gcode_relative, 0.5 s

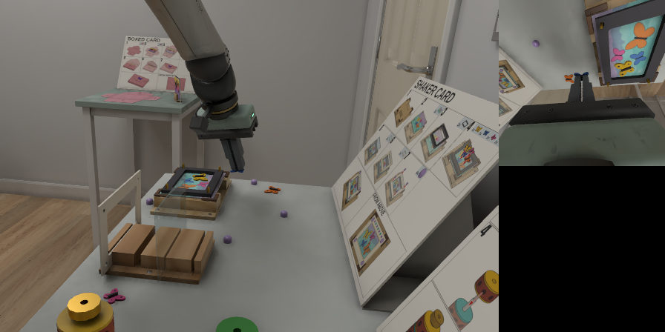R 569 -404 80, 30 -23 -93, 21 96 -17, 3. Base. Camera -217 -504 342, 94 9 -32, 11 -99 5

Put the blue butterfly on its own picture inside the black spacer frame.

G91 G1 X-1.3 Y25.2 Z7.4 A-3.6 B4.4 C19.0 S0.2
